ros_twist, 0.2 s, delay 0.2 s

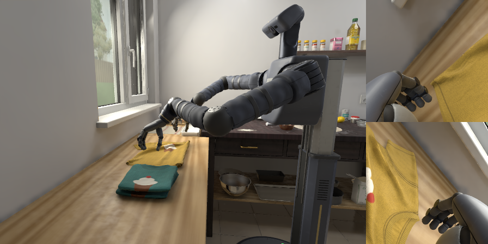R 552 -258 942, 3 -21 -98, 100 0 4, 46, tips 15 16 125, 21 77 126, 4 77 125, -13 78 121, -28 80 109. L 637 109 933, 3 21 -98, -100 1 -3, 46, tips 15 -16 124, 21 -77 125, 4 -77 125, -12 -78 122, -28 -80 109. Base. Camera 378 980 1206, 13 -98 -17, -99 -13 0

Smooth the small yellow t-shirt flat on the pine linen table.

right_twist: {linear: {x: 0.040, y: 0.004, z: -0.005}, angular: {x: 0.00, y: 0.00, z: 0.00}}
right_gripper: {position: 0.046}
right_thumb: {thumb_x: 0.000, thumb_y: 0.000, thumb_z: 0.000}
right_index: {index_x: 0.000, index_y: 0.000, index_z: 0.000}
right_middle: {middle_x: 0.000, middle_y: 0.000, middle_z: 0.000}
right_ring: {ring_x: 0.000, ring_y: 0.000, ring_z: 0.000}
right_little: {little_x: 0.000, little_y: 0.000, little_z: 0.000}
left_twist: {linear: {x: 0.011, y: 0.001, z: -0.005}, angular: {x: 0.00, y: 0.00, z: 0.00}}
left_gripper: {position: 0.046}
left_thumb: {thumb_x: 0.000, thumb_y: 0.000, thumb_z: 0.000}
left_index: {index_x: 0.000, index_y: 0.000, index_z: 0.000}
left_middle: {middle_x: 0.000, middle_y: 0.000, middle_z: 0.000}
left_ring: {ring_x: 0.000, ring_y: 0.000, ring_z: 0.000}
left_little: {little_x: 0.000, little_y: 0.000, little_z: 0.000}
cmd_vel: {linear: {x: 0.000, y: 0.000}, angular: {z: 0.00}}
